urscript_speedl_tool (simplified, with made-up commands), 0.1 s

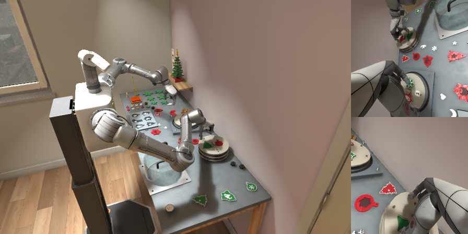R 178 910 1239, 0 100 0, 80 0 60, 52, tips 11 4 134, 17 98 136, 7 47 80, -11 43 71. L -71 780 1507, -16 93 34, -79 -32 52, 43, tips 12 -10 134, 17 -91 136, 7 -47 80, -11 -43 71. Base. Camera 1845, -2 52 85, 100 3 0

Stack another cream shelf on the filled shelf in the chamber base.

right: speedl(in_tool([0.000, 0.000, 0.000, 0.00, 0.00, 0.00]), a=5)
right: rq_move(127)
right: set_thumb([0.000, 0.000, 0.000])
right: set_index([0.000, 0.000, 0.000])
right: set_middle([0.000, 0.000, 0.000])
right: set_ring([0.000, 0.000, 0.000])
left: speedl(in_tool([0.035, -0.019, -0.029, 0.40, 0.41, -0.87]), a=5)
left: rq_move(151)
left: set_thumb([0.000, 0.000, 0.000])
left: set_index([0.000, 0.000, 0.000])
left: set_middle([0.000, 0.000, 0.000])
left: set_ring([0.000, 0.000, 0.000])
set_base([0.000, 0.000, 0.00])
